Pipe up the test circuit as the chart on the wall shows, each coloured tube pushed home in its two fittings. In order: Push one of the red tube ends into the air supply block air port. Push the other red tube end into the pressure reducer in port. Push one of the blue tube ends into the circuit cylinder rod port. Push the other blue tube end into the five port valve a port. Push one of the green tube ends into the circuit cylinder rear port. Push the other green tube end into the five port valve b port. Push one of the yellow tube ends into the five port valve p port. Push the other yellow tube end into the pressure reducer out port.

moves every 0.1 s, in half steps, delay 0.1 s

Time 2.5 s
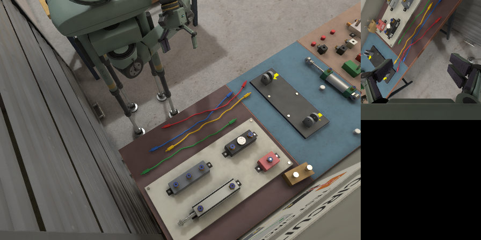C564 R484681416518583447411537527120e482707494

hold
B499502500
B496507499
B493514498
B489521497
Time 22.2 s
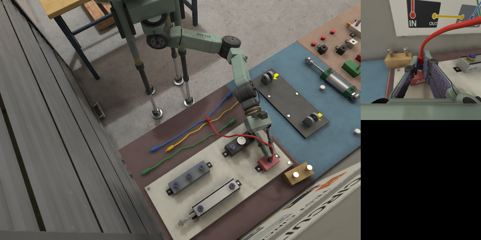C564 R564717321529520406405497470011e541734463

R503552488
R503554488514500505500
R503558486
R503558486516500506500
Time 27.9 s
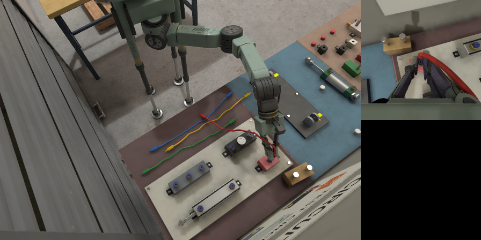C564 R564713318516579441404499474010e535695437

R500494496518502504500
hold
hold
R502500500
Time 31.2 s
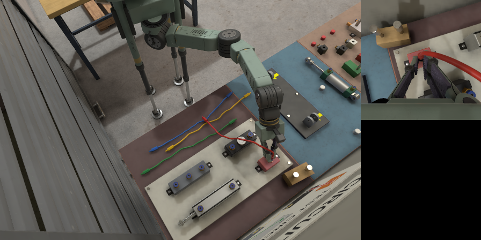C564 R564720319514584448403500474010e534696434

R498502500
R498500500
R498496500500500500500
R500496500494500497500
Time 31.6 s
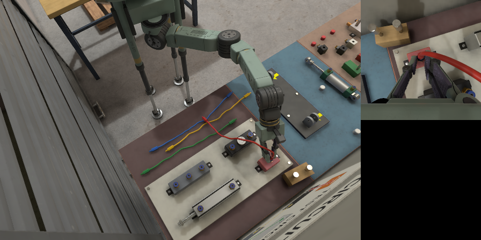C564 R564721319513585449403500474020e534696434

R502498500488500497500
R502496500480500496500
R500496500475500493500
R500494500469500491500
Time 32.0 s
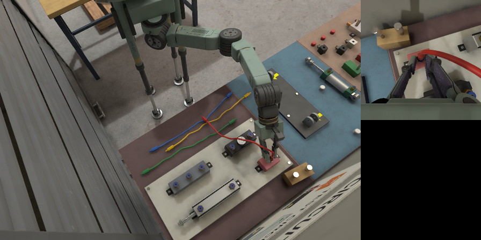C564 R564720319516579441403500474020e537699441

R500494498467500491500
R502492498467500493500
R500492498467500493500
R500492500467500491500
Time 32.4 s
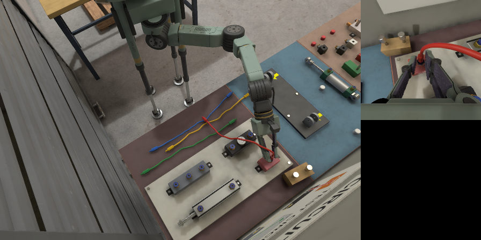C564 R564718319521562424404500474020e542707453

R500492500467502491500
R500494500467502491500
R500494500471500493500
R500494500477500494500
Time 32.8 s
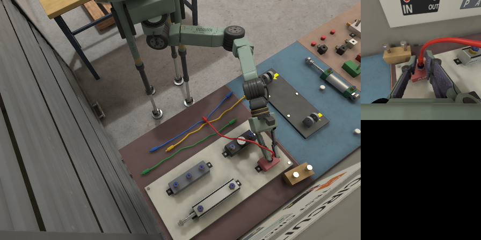C564 R564717319524541412403500474020e543718460

R500494500482500496500
hold
hold
hold
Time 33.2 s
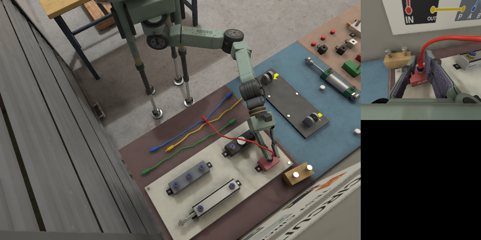C564 R564716319525531408403500474020e543722462

R500500500500500498479
hold
R500502500500500500500
hold
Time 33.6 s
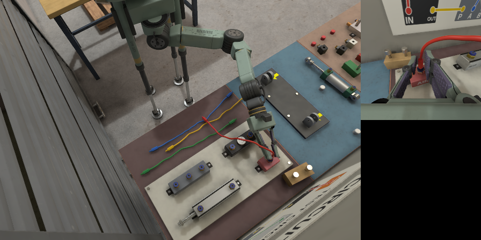C564 R564716319525531408403501474012e543722462

hold
hold
hold
hold
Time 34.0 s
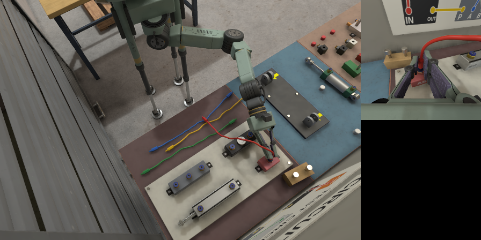C564 R564716319525531408403500474011e543722462

hold
hold
hold
hold
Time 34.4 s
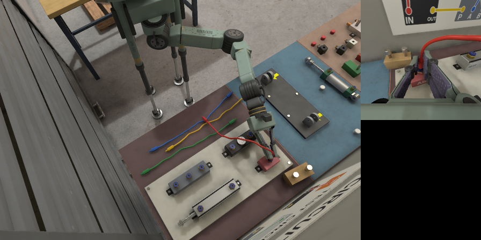C564 R564716319525530408403500474010e543722462

R500506500
R500512500
R500518500
R502524500506500503500
R502530500
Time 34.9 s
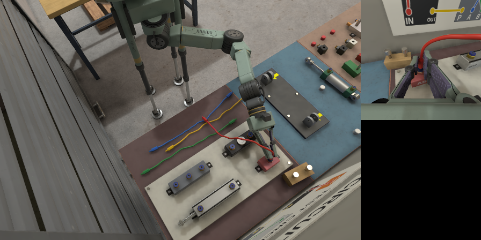C564 R564716319525529408403500474010e543723462

R502536500510500503500
R500540498
R502544498512500503500
R502546498
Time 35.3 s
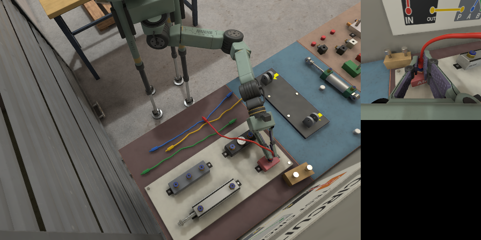C564 R564716319525529408403501475010e543724462

hold
hold
R502546498512498505500
R502548498
R500552498514500505500
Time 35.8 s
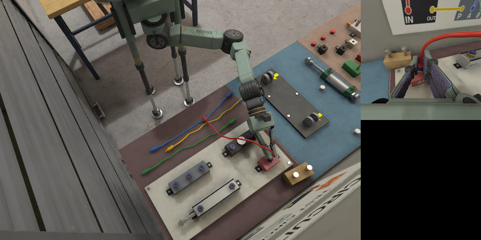C564 R564717319525529408403501474010e543724462

R500554498
hold
R502554498
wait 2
R502558498516498506500
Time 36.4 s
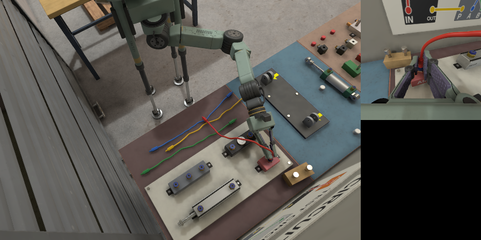C564 R564717319524529407403501475010e542724462

R500560498
R500564498
R502566498518500506500
hold
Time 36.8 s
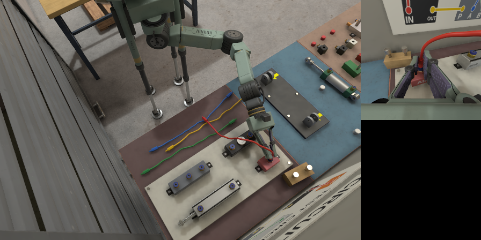C564 R564717319525529408403501474010e542724462

hold
R502550498514500505500
R502534498510500505500
R502520498508500505500
R502508498506500503500
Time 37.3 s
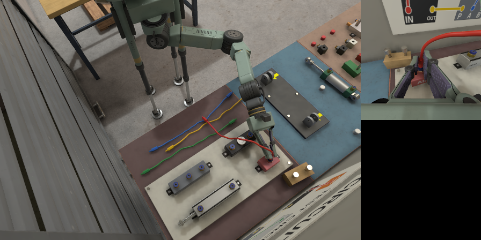C564 R564717319525529408403501475010e542724462

R500502498504498500500
R500500498500498500500
R500498498
hold
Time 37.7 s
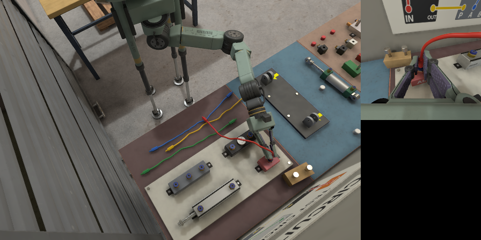C564 R564717319525531408403500474010e543723462

hold
R502498498506500505500
R502498496509500507500e503464494
R500504498510500505500
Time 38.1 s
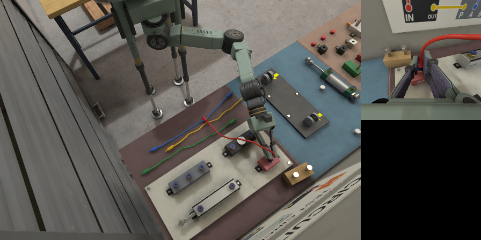C564 R564717319524535409403498474010e543720461

R498510498506500503500
R498516498
R500522498504500502500
R500528498506500503500
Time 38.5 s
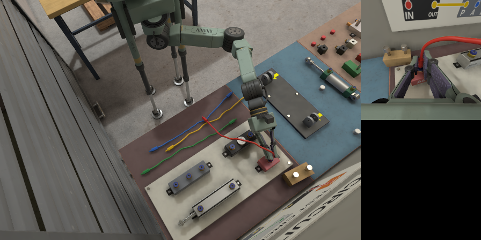C564 R564717318524536410403498474010e543718460

R500534498508500503500
R500540496510500505500
R500546496
hold
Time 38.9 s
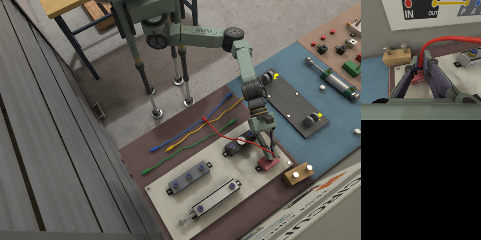C564 R564718318523537410403498474010e543719460

R500540496510500503500
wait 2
R500528498508500503500
R498516498504500502500
R498508498502500500500
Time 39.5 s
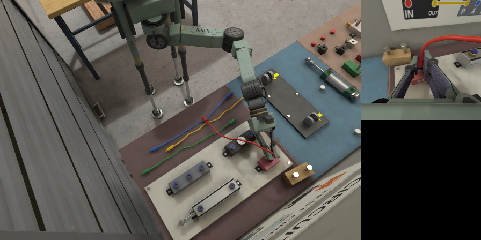C564 R564718318523537410403498474010e543719460

R498498500
R498494500500500500500
R498492500
hold
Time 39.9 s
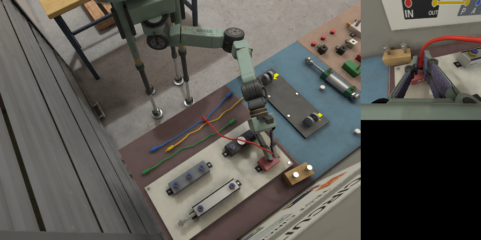C564 R564718318524537410403498474010e543719460

hold
R498492500498500500516
hold
hold
hold
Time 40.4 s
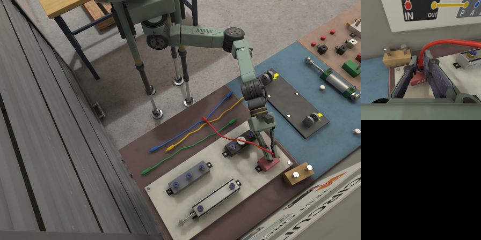C564 R564716318524536410403498474020e543718460

hold
hold
hold
hold
hold
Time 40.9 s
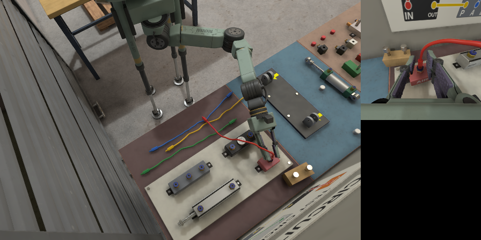C564 R564717318524536410403498474026e543718460

R496496520
R490492543504500502500
R483486567506498503500
R478482582510498503500
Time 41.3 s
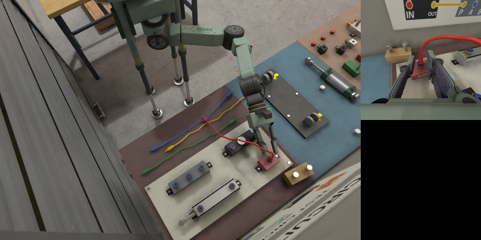C564 R563715324524538411404498474026e543718464

R477484594516496506500
R474486604521494508500
R471488608527492511500
R469488608531492511500
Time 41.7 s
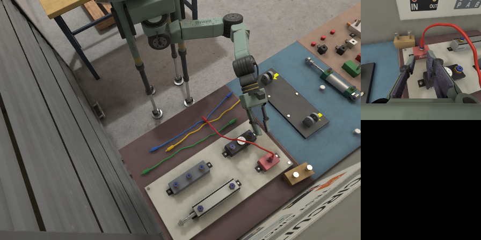C564 R557712347526551418405497468026e543711483

R460490601533492513500e487430553
R447494589535490513500e486428539
R425496565535490513500
R404500541535490513500
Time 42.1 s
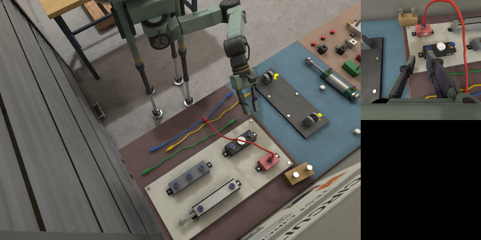C564 R548710365526568432408497462026e541701491

R391504524533490511500
R388506517533490511500
R386506513533492513500
R391510509531492513500
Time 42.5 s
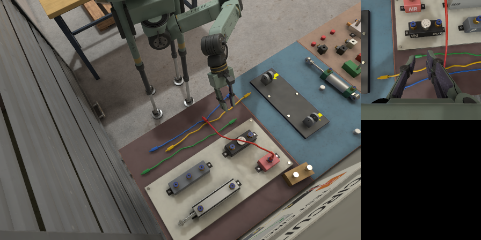C564 R523711370523586453411499454026e538683481

R397522504531490513500e495476409
R412536497531490511500e497496403
R436544492525494510500
R461538490518496506500
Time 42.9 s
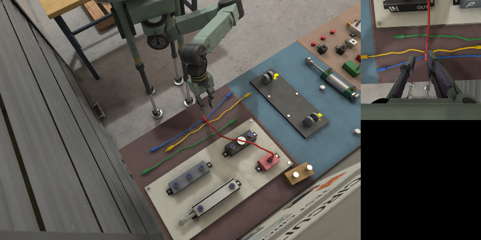C564 R505718370518595473414502449027e537679464

R482520494510498503500
R492508497
hold
hold
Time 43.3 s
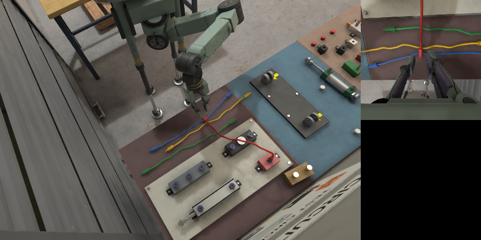C564 R503720369517596478414503448026e536678460

R505510494500500502500
R509520489
R512530485
R512532485
R512532485500498500500
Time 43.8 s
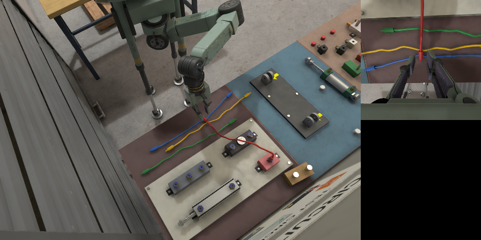C564 R504724367516596478415502448027e537680459

R509530487
R507528489500500500500
R505522492
R502512496
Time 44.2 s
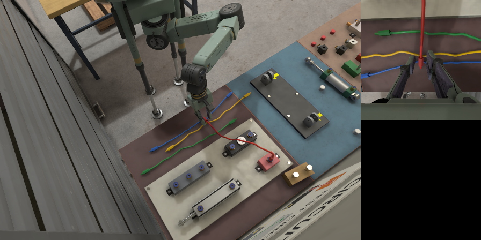C564 R506731364516596478415503448026e538684457

hold
hold
hold
R500500500500500500473
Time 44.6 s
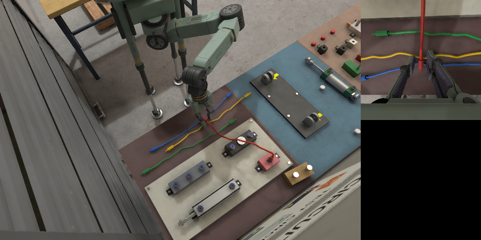C564 R507732364516596478415503448026e538684457

hold
hold
hold
hold
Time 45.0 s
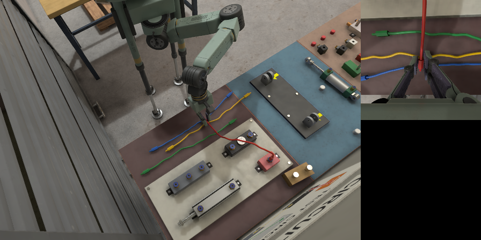C564 R507732364516596478415503448012e538684457

hold
hold
hold
hold
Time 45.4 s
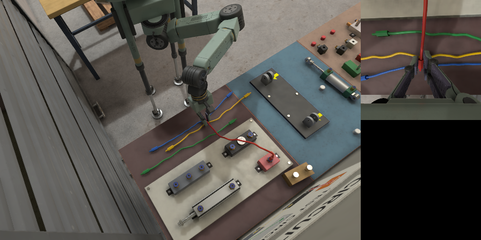C564 R507732364516596478415503448011e538684457

hold
R504486498494500497500
R510468497487502493500
R517452496479504490500
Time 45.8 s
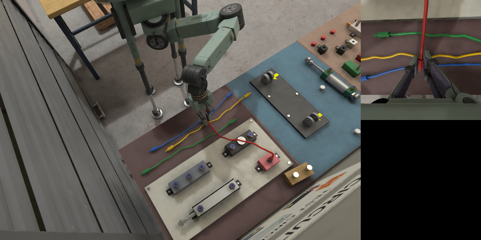C564 R508729364518595474415502448010e538683459

R523444492473504487500
R533442491467504485500
R541446488466504483500
R548454487466504483500
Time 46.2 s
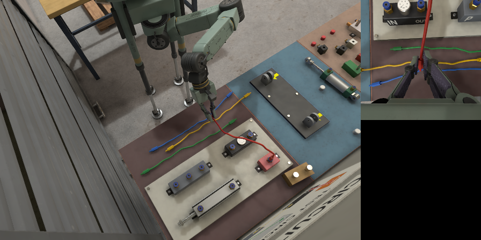C564 R514717362527584453413500450010e538682469

R554462485466504483500
R560470484466504483500
R566476482464504482500
R568480483464504482500
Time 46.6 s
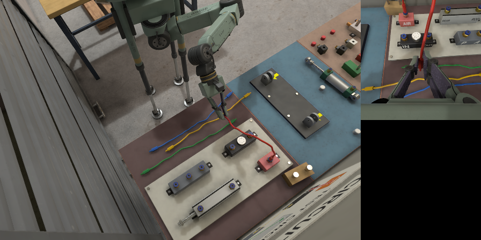C564 R526710358535566433412499453010e540689480

R568482483464504482500
R566484480466504483500
R561490474466504483500
R556496465466502483500
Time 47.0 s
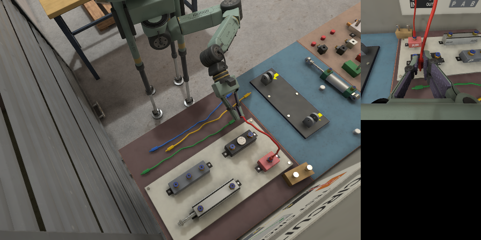C564 R540707354539542418410499456010e542703488

R546502458470502483500
R532506459475502488500
R521508466481502490500
R510506481
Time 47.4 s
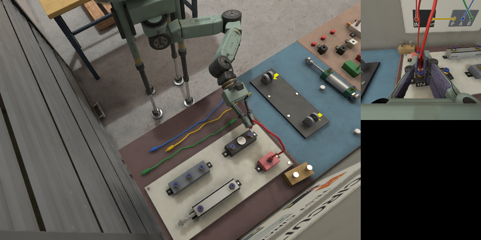C564 R548708346541523412409500458010e543718485

R505502492
hold
hold
R498508500498500502500
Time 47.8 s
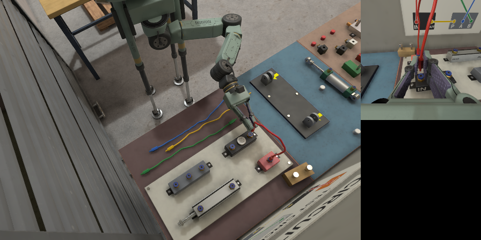C564 R548708345541521411409500458010e543719484

R498514500496500504500
R500518500496500504500
R500518500498500504500
R500516500
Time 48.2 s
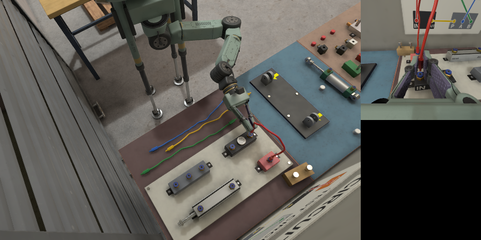C564 R548711345541520411409497458010e542723484

R502512500e500502504
R502510500
R500510500
R500512500
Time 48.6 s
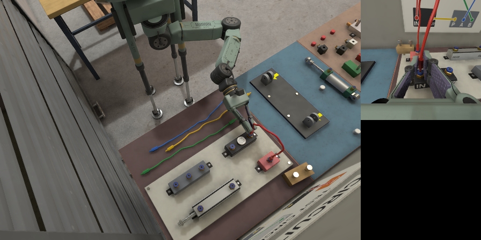C564 R548714345541520411409496458010e542724485

R500512500
R500510500
R500512500
hold
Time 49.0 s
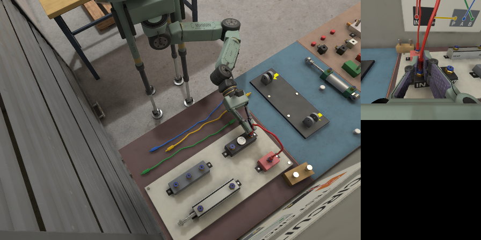C564 R548715345541519411409497458010e542726485

hold
hold
hold
R500514498
R500518498
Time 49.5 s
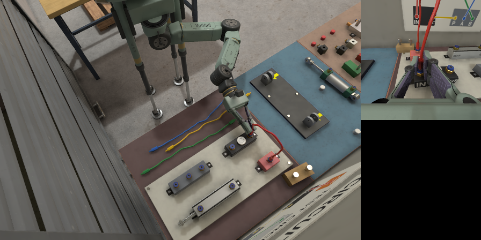C564 R548716345541519411409497458010e542727485

R502522498504500502500
R502528496506500505500
R502532496508500505500
R503536494510500505500
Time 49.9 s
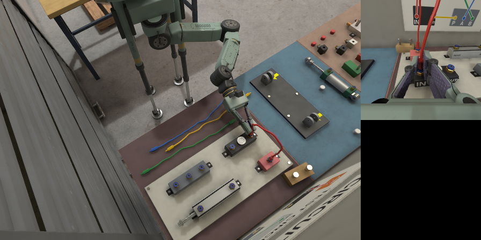C564 R548717345541518411409497458010e541729485

hold
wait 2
R500518496506500505500
R500510498504500502500e502486500
R500502498
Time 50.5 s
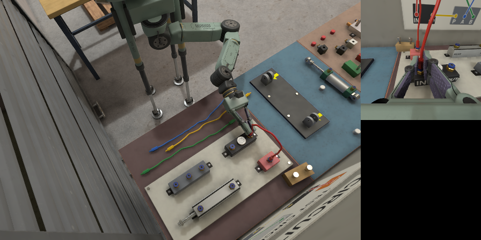C564 R548718345541520411409497458010e541728485

R500496500502500502500
R500494500
R498492500
R498490500
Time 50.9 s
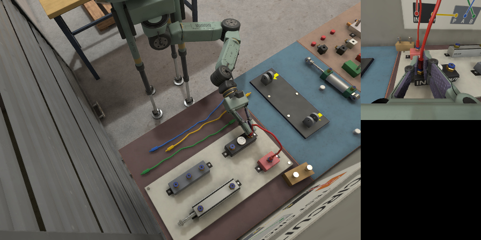C564 R548718345541521411409496458010e542727485

hold
hold
R500498502500500500500
hold
hold
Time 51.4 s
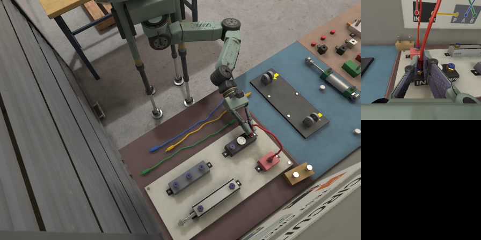C564 R548717345541522411409497458010e542726485

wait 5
R500500500500500500516
hold
hold
R500502500
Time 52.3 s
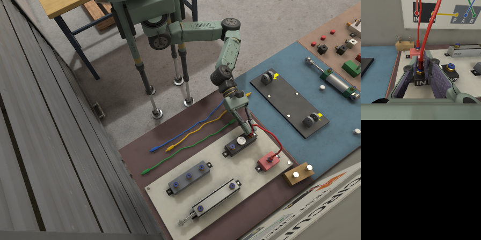C564 R548717345541522411409497458018e542726485

hold
hold
hold
hold
R492488517500496504500
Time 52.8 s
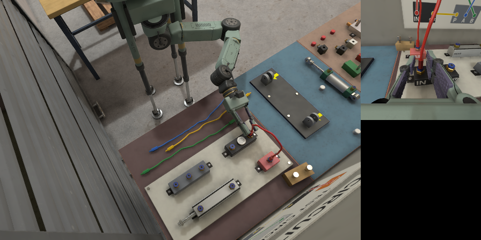C564 R548717345541522411409497458027e542726485

R483478534501492510500
R473470548504486517500
R465472551508482521500e504458504
R456478540510478525500e508446485
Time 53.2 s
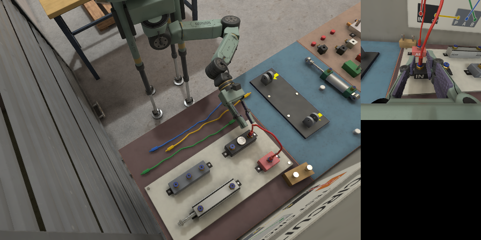C564 R544713352545527415413490451027e542724487

R449486525511478529500e508450457
R441494506511478529500e509452431
R436500494513476529500
R435502484513476529500
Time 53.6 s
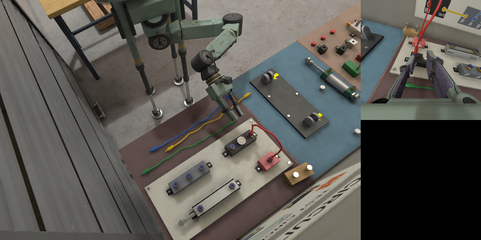C564 R532710356551545427428477435027e544711475

R435506482511476529500
R435506482511476529500
R433506481511478529500e483460408
R433506481511478529500e478444421
